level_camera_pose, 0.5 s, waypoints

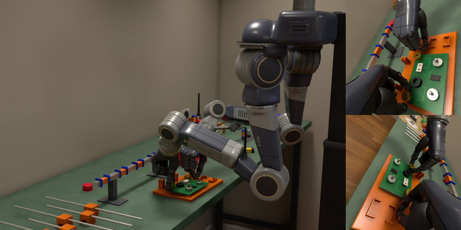R 80 509 1556, -1 100 0, -67 -1 -75, 0, tips 15 39 121, 17 52 123, 6 43 73, -10 40 64, -21 40 58. L -5 494 1432, 0 100 0, 20 0 -98, 7, tips 3 -32 124, 26 -64 126, 7 -44 70, -10 -40 63, -22 -41 56. Base. Camera 533, 0 19 98, 100 -1 0
R520627639499600500433499425000t500500500i500500500m500500500r500500500l500500500 L499624608500600500520500402007t500500500i500500500m500500500r500500500l500500500 B500500500

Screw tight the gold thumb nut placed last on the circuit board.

R520631639500600500433500425005t500494503i498508503 L499624608500600500520499402000t512487496i492515496m500500499l500500499
